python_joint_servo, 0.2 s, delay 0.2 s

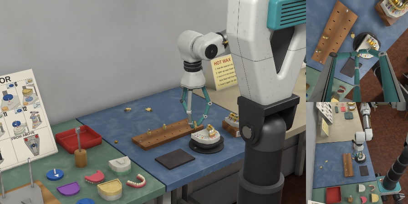R joints 71 42 -105 124 63 -78 -99, 417 -113 83, -2 -4 -100, -99 -10 3, 6, tips 0 -3 198, 12 6 199, -11 6 199. Torso joints 515. Base. Camera -753 878 869, 74 -52 -42, -58 -82 -1
arm.servo_j([1.239, 0.727, -1.826, 2.156, 1.106, -1.370, -1.722])
arm.gripper.move(0.006)
arm.move_thumb(0.000, -0.003, 0.198)
arm.move_index(0.012, 0.006, 0.199)
arm.move_middle(-0.011, 0.006, 0.199)
torso.move(0.515)
base.move(0.000, 0.000, 0.000)

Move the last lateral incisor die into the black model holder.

arm.servo_j([1.326, 0.757, -1.952, 2.264, 1.097, -1.337, -2.360])
arm.gripper.move(0.000)
arm.move_thumb(0.000, 0.000, 0.197)
arm.move_index(0.001, 0.002, 0.195)
arm.move_middle(-0.001, 0.003, 0.196)
